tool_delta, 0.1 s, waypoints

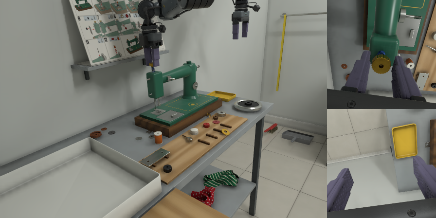R 404 117 1292, 0 100 0, -68 0 -73, 94. L -59 172 981, 0 100 0, 68 0 -74, 35. Base. Camera 449, -3 36 93, 100 7 0

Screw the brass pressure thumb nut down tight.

R500500500500501500500 L500499501500500501494 B500499500
